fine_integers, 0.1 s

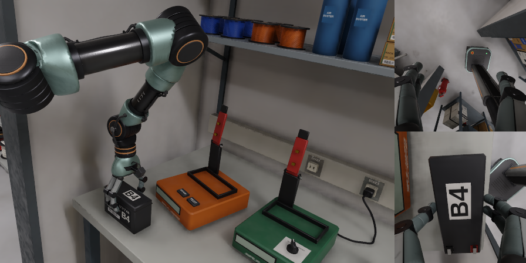R 319 -392 71, -6 -6 -100, -72 69 0, 81, tips 0 -49 145, 12 48 147, -12 48 147. L 314 326 409, 0 0 -100, 0 -100 0, 126, tips 0 75 145, 12 -74 147, -12 -74 147. Camera -486 -512 634, 92 -8 -38, -5 -99 10
31868,-39238,7052,11969,-28187,486,8085,0,-4948,14532,1152,4847,14658,-1151,4847,14658,31402,32593,40853,-31412,-3,28,12610,0,7514,14544,1152,-7410,14653,-1152,-7410,14652

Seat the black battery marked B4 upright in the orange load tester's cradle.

31898,-39245,7071,11976,-28199,491,7578,0,-4465,14531,1151,4459,14658,-1151,4459,14658,31420,32576,40850,-31414,-2,16,12610,0,7515,14544,1152,-7410,14652,-1151,-7410,14652
